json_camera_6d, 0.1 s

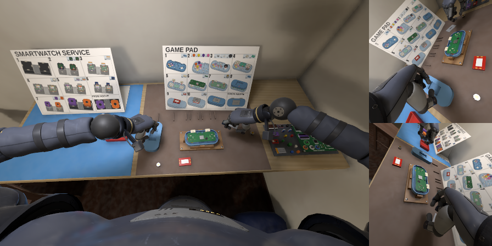R 212 32 672, 0 53 85, -91 -36 22, 10, tips 17 29 107, 18 64 108, 7 44 74, -10 40 66, -22 40 59. L -143 52 631, 0 53 85, -61 67 -42, 6, tips 18 -32 106, 18 -62 108, 6 -44 74, -10 -40 66, -22 -39 60. Base. Head 4 58. Camera 652, 0 -53 -85
{"right": {"position": [0.212, 0.032, 0.672], "rotation": [-0.418, 0.772, -0.479, -0.909, -0.355, 0.220], "gripper": 0.010, "thumb": [0.017, 0.029, 0.107], "index": [0.018, 0.064, 0.108], "middle": [0.007, 0.044, 0.074], "ring": [-0.010, 0.040, 0.066], "little": [-0.022, 0.040, 0.059]}, "left": {"position": [-0.143, 0.052, 0.631], "rotation": [0.793, 0.516, -0.324, -0.609, 0.672, -0.421], "gripper": 0.006, "thumb": [0.018, -0.032, 0.106], "index": [0.018, -0.062, 0.108], "middle": [0.006, -0.044, 0.074], "ring": [-0.010, -0.040, 0.066], "little": [-0.022, -0.039, 0.060]}, "base": [0.000, 0.000, 0.000], "head": [0.070, 1.013]}

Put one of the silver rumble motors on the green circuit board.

{"right": {"position": [0.268, 0.024, 0.677], "rotation": [-0.590, 0.686, -0.426, -0.807, -0.502, 0.311], "gripper": 0.010, "thumb": [0.017, 0.029, 0.107], "index": [0.017, 0.065, 0.108], "middle": [0.007, 0.044, 0.074], "ring": [-0.010, 0.040, 0.066], "little": [-0.021, 0.039, 0.060]}, "left": {"position": [-0.144, 0.052, 0.632], "rotation": [0.794, 0.515, -0.323, -0.608, 0.673, -0.422], "gripper": 0.006, "thumb": [0.017, -0.032, 0.107], "index": [0.018, -0.062, 0.108], "middle": [0.006, -0.044, 0.074], "ring": [-0.010, -0.040, 0.066], "little": [-0.022, -0.039, 0.060]}, "base": [0.000, 0.000, 0.000], "head": [0.070, 1.013]}
